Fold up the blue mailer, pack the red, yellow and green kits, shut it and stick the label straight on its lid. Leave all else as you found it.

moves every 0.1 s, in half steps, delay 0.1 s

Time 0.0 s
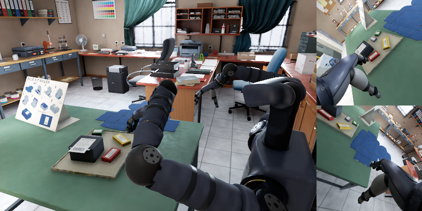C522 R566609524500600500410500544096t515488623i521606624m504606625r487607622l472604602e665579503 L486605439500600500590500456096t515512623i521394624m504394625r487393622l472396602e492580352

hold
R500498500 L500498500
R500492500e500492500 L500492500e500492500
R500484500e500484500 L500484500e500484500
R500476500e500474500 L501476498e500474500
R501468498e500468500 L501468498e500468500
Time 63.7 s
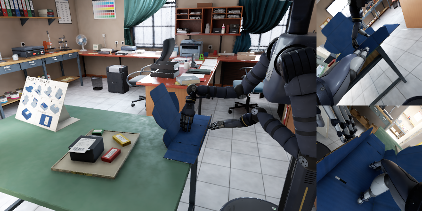C522 R546649536498600497469497405096t515487623i521604625m502609625r488607621l472605602e629606568 L589649505483598511582521447027t555396574i527357597m505353608r482355598l460377585e634616409

Rt497506502m503492502 L448522518m499491490r500500499
L465520510m499491489
Rt497507502m503491502 L480514506
Lm498495494
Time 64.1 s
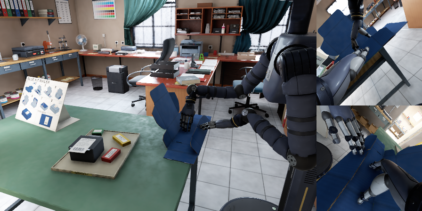C522 R546649536497600497469497405096t515487623i521604625m503609625r488607621l472605602e629606568 L582652508482598512582522447030t555396574i527357597m505346601r483355597l460377585e629618411

Rm504491502
Rm504490502 Lm498498498
Rt497508502 Lm499500499
Rm503489501 Lm499500500
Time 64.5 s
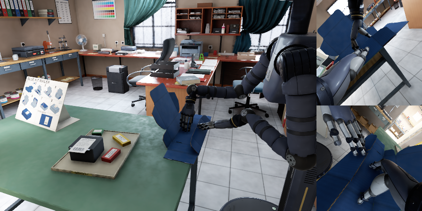C522 R546649536497600497469497405096t516487623i521604625m503609625r488607621l472605602e629606568 L581652508481597512582522447032t555396574i527357597m504341596r483355597l460377585e629618411

Lm499500500
Rt496509502 Lm499500500
Rm503489502 Lm499501501
Lm499502501
Lm499502501
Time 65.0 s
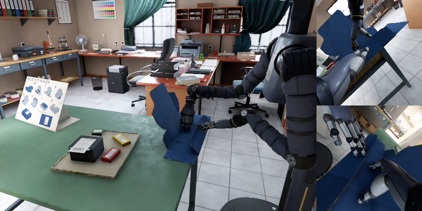C522 R546649536498600497469497405096t515487623i521604625m505605624r488607621l472605602e629606568 L581652508481597512582523447032t555396574i527357597m504343598r483355597l460377585e629618411

Rt497509503m502492503 Lm499502502
Rm501493503 Lm499503502
Rm501494503 Lm499503501
R504524502m500495502 Lm499502500
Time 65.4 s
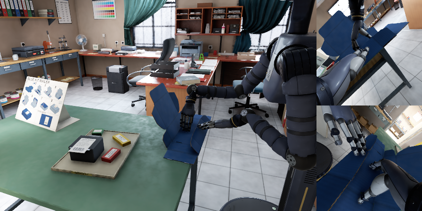C522 R546649536497600497469496405096t515488623i521604625m506604625r488607621l472605602e629606568 L581651508480597513582523447031t555396574i527357597m504344599r483355597l460377585e629618411

Rt498509502m500495502 Lm499502500
Rm500496502 Lm499502500
Rm499496502 Lm499503502
Lm499503503
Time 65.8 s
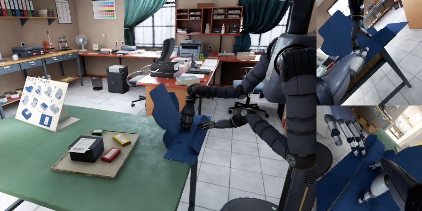C522 R546649536498600497469496405096t514488623i521604625m505604626r488607621l472605602e629606568 L581652508481597512582523447031t555396574i527357597m504344596r483355597l460377585e629618411

Rm499497502 Lm499504505
Lm499504506
Rm499498502 Lm499504506
Lm500505507
Rt499508502
Rm499499502 Lm500505507
Lm500505507
Rm499499501
R502526501504500495500m499500501 Lm500506507
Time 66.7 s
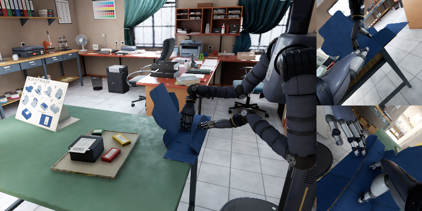C522 R547649536497600497470496405096t514488623i521604625m505605626r488607621l472605602e629606568 L581651509480597512582523448031t555396574i527357597m504345599r483355597l460377585e629618411

Lm500506507
Rt500508502 Lm500506508
Rm498501501
Lm499508509
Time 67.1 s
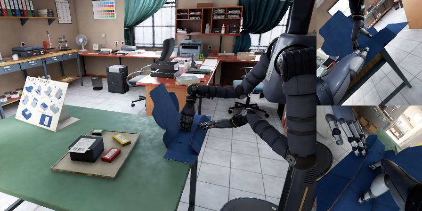C522 R547649537497600497470496405096t514489623i521604625m504605626r488607621l472605602e629606569 L581651508480597513582523448030t555396574i527357597m504345601r483355597l460377585e629618411

L499508497m499506506
Rt500506501 L506504496m500506507
Rm498501501 L520496489
Rt500505501 L535488485m500505505
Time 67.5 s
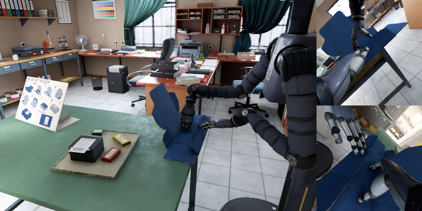C522 R547649537497600497470497405096t515489623i521604625m504605626r488607621l472605602e629606569 L583650508481597512582523448029t555396574i527357597m504348604r483355597l460377585e631617410

Rt500504500m498502500 L546490481
L552498477
L550508472m499500499e530484468
R501524498t501504502m498502501 L541514464499496497500m500497496e525482459
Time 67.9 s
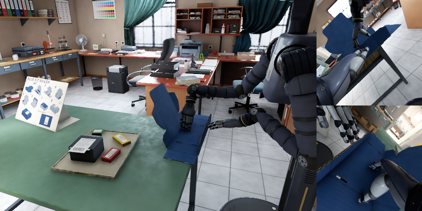C522 R547649537498600498470497405096t515489622i521604625m504606625r488607621l472605602e629606569 L594649503482598511582522448027t555396574i527357597m504352608r483355597l460377585e638615405

Rt501504501 L519516438499490497500m500495495e520476446
L497514415498486499500m500495495e514470430
Rm498503501 L483510398500482500500e508462420
L475506394500478500500m500499499e504458418
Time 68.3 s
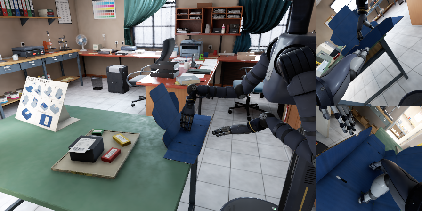C522 R547649537498600498470497405096t515488622i521604625m504605625r488607621l472605602e629606569 L596652486481598509587521456030t555396574i527357597m504347602r483355597l460377585e641608390

Rm498503501 L466504401503476499500
L453500411503474497500
Rm498503501 L434494428509468495500
Rt501503501m498504501 L418488443513462495500
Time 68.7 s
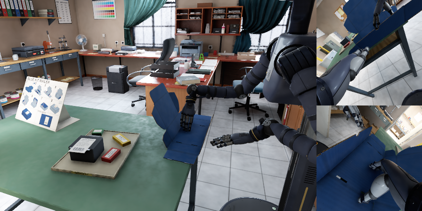C522 R547649537498600498470497405096t515489622i521604625m504606625r488607621l472605602e629606569 L586651467481598510595521475030t555396574i527357597m504346602r483355597l460377585e640601378

L408484452516460494500e478504495
L402480455519462493500e469506495
Rt502504501 L392472462527468493500e456500485
L387464469536478492500e443490470
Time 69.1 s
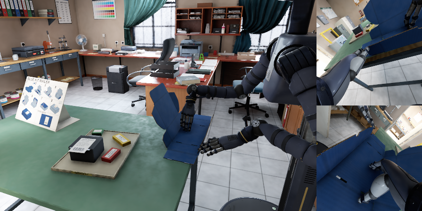C522 R547649537497600497470497405096t515488622i521604625m504605626r488607621l472605602e629606569 L566646457482596520598517504030t555396574i527357597m504346602r483355597l460377585e634601376

Rm497505500 L384456476546488495500e431476453
L386454481550494496500e429466448
Rm497505500 L405460486543496497500
L432472491531498499500
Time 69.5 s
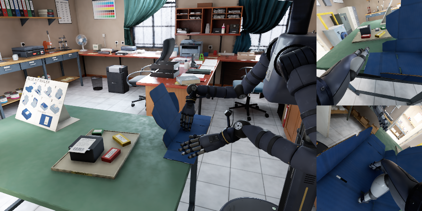C522 R547649537498600497470497405096t515489623i521604625m504606625r488607621l472605602e629606569 L544637454483585550598510515030t555396574i527357597m504346602r483355597l460377585e620595366

L464488497516500498500
hold
L497502501
hold
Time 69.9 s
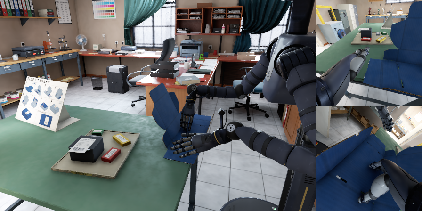C522 R546649537498600498470497405096t515489622i521604625m503608625r488607621l472605602e629606569 L540634454484582556598509516030t555396574i527357597m504346602r483355597l460377585e617593365

Rt502504501
Rm499502500
L495506502
hold
L495504502
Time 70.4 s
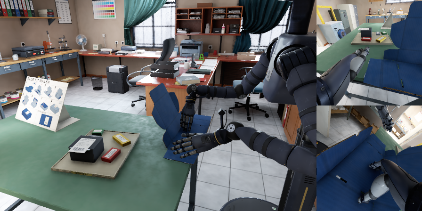C522 R546649537498600498470498405096t515488622i521604625m504608625r488607621l472605602e629606569 L540635454484582555598509516030t555396574i527357597m504346602r483355597l460377585e617594365

Rm499501501
L496502500
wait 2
Rm499500501 Lt509506503i500503504m500502502r500501502
Rm499500502 Lt522529518i499512512m501511510r500516513l501506506
Lt516559537i498527522m502528519r503568521l505536519
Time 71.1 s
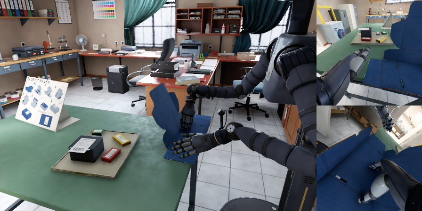C522 R546649537498600498470497405096t515488622i521604625m504608625r488607621l472605602e629606569 L539635454484582555598509516034t565404579i526361602m504350605r483359601l460378586e617594365

Lt485583545i498528520m502539519r506598489l515573505
Rm499499501 Lt446587533m501531513r507580455l517574472
Rm499499501 Li499514507m500519505r503536450l507545460
Lt464530500m500508501l506512469
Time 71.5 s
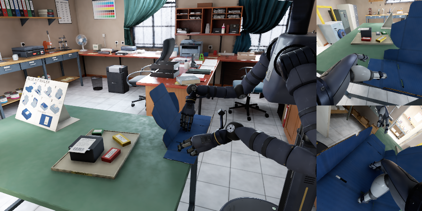C522 R546649537498600498470497405096t515488622i521604625m504607625r488607621l472605602e629606569 L539635454484582555598509516096t532500626i524390622m506390625r490459574l475461572e617594365

Lt486513497l504500489
Lt492506498l502500495
Rt500500501m500499500
Rr500495501l500499500
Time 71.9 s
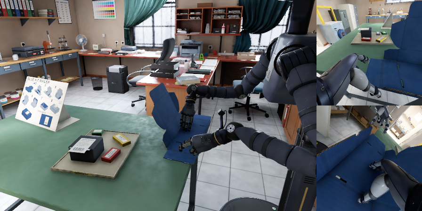C522 R546649536498600498470497405096t515488622i521604625m504607625r488607621l472605602e629606568 L539635454484582555598509516096t516512623i524394624m506393625r490460567l479461560e617594365

Ri502501500m501500501r500472499l502485506
Rm502500501r501440478l505454502
Rr502442452l507438478
Rt500501500i501501500r502466449l505453454
